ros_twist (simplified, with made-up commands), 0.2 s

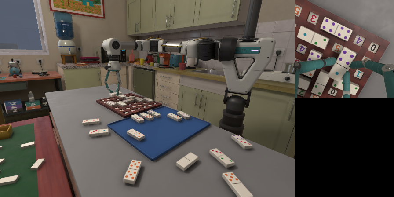R 363 -670 67, 0 0 -100, -32 -95 0, 26, tips 0 -27 199, 11 11 197, -11 11 197. Base. Camera 1035 11 330, -80 -52 -30, -55 84 2

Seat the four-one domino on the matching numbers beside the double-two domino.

twist: {linear: {x: -0.011, y: -0.038, z: -0.046}, angular: {x: 0.01, y: -0.03, z: 0.16}}
gripper: {position: 0.011}
thumb: {thumb_x: 0.000, thumb_y: 0.000, thumb_z: 0.000}
index: {index_x: 0.000, index_y: 0.000, index_z: 0.000}
middle: {middle_x: 0.000, middle_y: 0.000, middle_z: 0.000}
cmd_vel: {linear: {x: 0.000, y: 0.000}, angular: {z: 0.00}}
